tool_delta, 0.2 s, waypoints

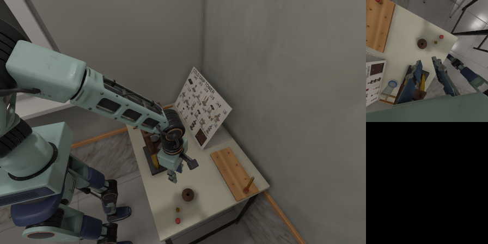R -52 644 315, -1 100 0, -45 -1 -89, 34. Base. Camera 874, -3 74 67, 100 4 0

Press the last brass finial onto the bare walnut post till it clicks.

R514530556501501521500
